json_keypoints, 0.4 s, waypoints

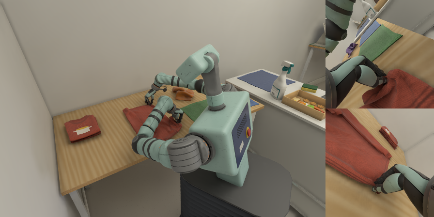R 666 -279 794, 0 0 -100, 58 81 0, 0, tips 13 31 106, 18 43 106, 5 44 105. L 380 -197 793, 0 0 -100, 30 95 0, 0, tips 12 -31 105, 18 -41 105, 4 -40 105. Base. Camera -84 643 1523, 48 -69 -55, -84 -55 -4
{"right": {"points": [665.4, -279.3, 913.6, 659.8, -287.3, 793.6, 671.4, -271.0, 793.6], "thumb": [12.8, 31.3, 106.0], "index": [17.9, 42.8, 105.7], "middle": [4.6, 44.1, 105.4]}, "left": {"points": [380.1, -197.9, 913.5, 383.4, -187.9, 793.5, 377.4, -207.0, 793.4], "thumb": [12.0, -31.4, 104.7], "index": [18.1, -40.6, 105.0], "middle": [3.6, -39.7, 104.8]}, "base": [0.0, 0.0, 0.000]}

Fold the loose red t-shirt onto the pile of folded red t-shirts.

{"right": {"points": [667.6, -277.6, 921.6, 661.6, -285.7, 801.6, 673.2, -269.4, 801.6], "thumb": [17.5, 71.4, 83.3], "index": [14.8, 17.0, 90.8], "middle": [4.1, 31.6, 98.5]}, "left": {"points": [383.6, -194.3, 937.6, 386.7, -184.9, 817.6, 380.8, -204.5, 817.7], "thumb": [17.5, -65.6, 85.0], "index": [14.4, -17.4, 91.1], "middle": [4.5, -28.7, 97.8]}, "base": [0.1, 0.1, 0.000]}
